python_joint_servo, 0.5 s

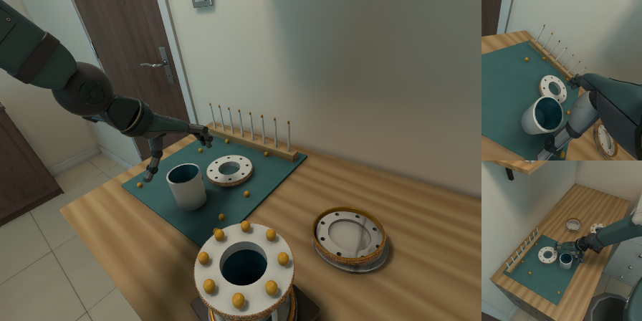R joints -10 19 128 -4 0, 536 96 131, 1 0 -100, 99 17 1, 96, tips 15 -31 111, 21 124 112, 4 125 113. Torso joints 619. Base. Camera 403 -362 425, 44 70 -57, 79 -61 -13
arm.servo_j([-0.167, 0.323, 2.230, -0.062, 0.000])
arm.gripper.move(0.096)
arm.move_thumb(0.015, -0.031, 0.111)
arm.move_index(0.021, 0.124, 0.112)
arm.move_middle(0.004, 0.125, 0.113)
torso.move(0.619)
base.move(0.000, 0.000, 0.000)

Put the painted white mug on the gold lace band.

arm.servo_j([-0.174, 0.341, 2.232, -0.082, 0.003])
arm.move_thumb(0.015, -0.030, 0.113)
arm.move_index(0.021, 0.122, 0.114)
arm.move_middle(0.004, 0.122, 0.115)
